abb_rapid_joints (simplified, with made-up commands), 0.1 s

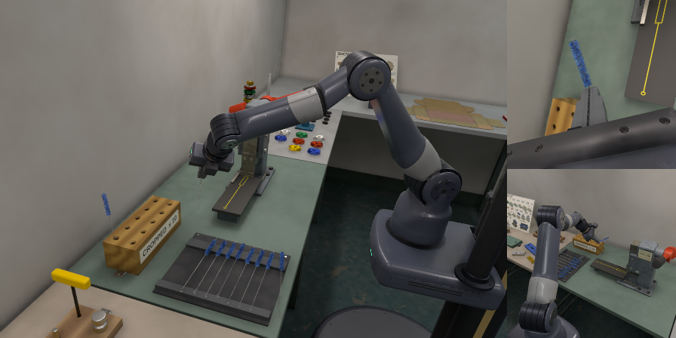R joints -20 47 63 -39 58 106, 677 102 159, 44 -41 -80, -86 -43 -25, 1. Torso joints 462. Base. Camera 330 963 660, 20 -87 -46, -96 -26 6
MoveAbsJ [-20.4,47.2,62.7,-39.2,58.2,106.1], v10, fine, tool0;
g_MoveTo 0.7;
Set_torso [461.8];
Set_base [0.0,0.0,0.0];

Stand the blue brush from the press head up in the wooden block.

MoveAbsJ [-24.6,49.4,60.6,-48.2,58.0,109.3], v400, fine, tool0;
g_MoveTo 0.0;
Set_base [0.0,0.1,0.0];
